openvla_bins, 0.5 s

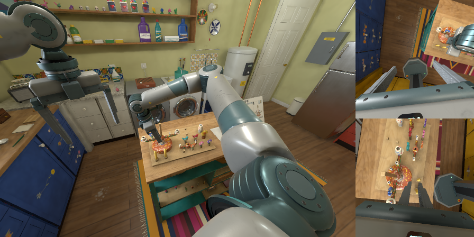R -109 118 693, 27 71 65, 31 57 -76, 23. L -271 32 384, 0 81 59, 73 -40 55, 128. Camera 683, 0 -81 -59

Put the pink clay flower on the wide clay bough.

228 141 148 123 118 142 46 128 128 128 128 128 128 255
